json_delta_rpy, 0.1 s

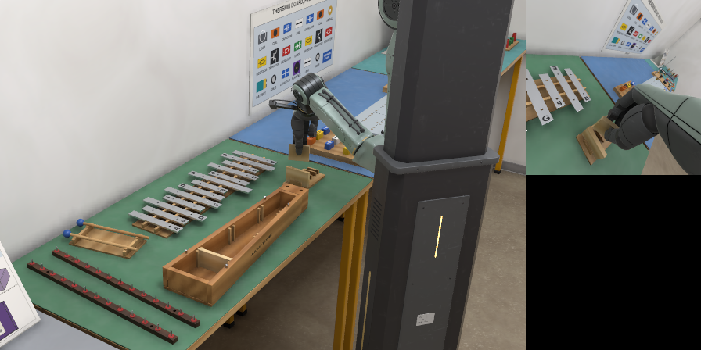R 455 113 125, -1 2 -100, 92 -39 -1, 5, tips 20 44 149, 31 69 150, 8 67 150, -14 51 68. Base. Camera -1387 787 994, 86 -26 -44, -28 -96 3

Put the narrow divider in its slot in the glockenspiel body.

{"arm": {"position": {"x": -6.6, "y": 8.7, "z": 5.4}, "rotation": {"roll": 0.1, "pitch": 0.4, "yaw": 7.5}, "grip": 0.00}}
